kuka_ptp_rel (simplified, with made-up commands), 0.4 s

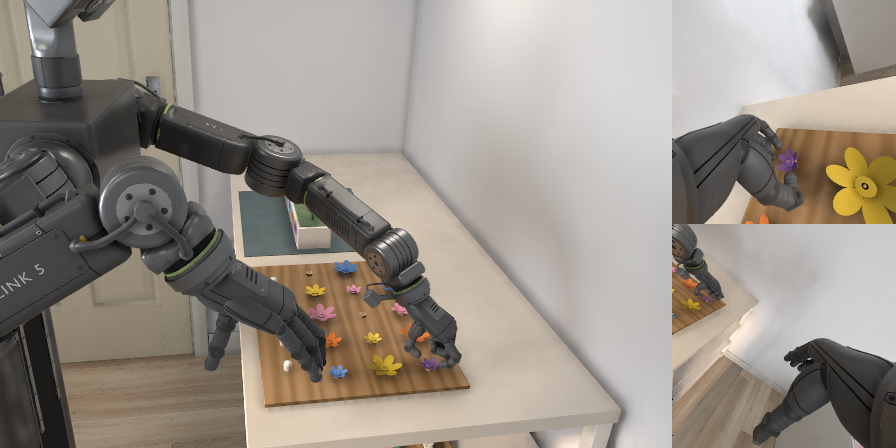R joints -63 71 91 126 88 -81 18, 360 -441 286, 0 0 -100, 100 0 0, 81, tips 13 -10 103, 18 89 104, 3 90 105, -11 90 102, -24 88 86. L joints 74 -5 -97 45 69 -40 23, 632 -111 18, -1 1 -100, -81 59 1, 21, tips 13 -16 90, 14 -62 91, 5 -37 62, -8 -34 55, -18 -33 49. Torso joints 724. Base. Camera 376 -924 661, 9 90 -42, 100 -8 4

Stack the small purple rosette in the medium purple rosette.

L: PTP_REL {A1 -0.43, A2 -0.13, A3 0.40, A4 -0.49, A5 -0.24, A6 0.11, A7 -0.46}
L: GRIP(20.2)
L: SET_thumb({thumb_x 0.5, thumb_y 0.9, thumb_z 0.2})
L: SET_index({index_x 0.3, index_y 0.1, index_z 1.0})
L: SET_middle({middle_x 0.0, middle_y -0.3, middle_z 1.1})
L: SET_ring({ring_x 0.1, ring_y -0.3, ring_z 1.1})
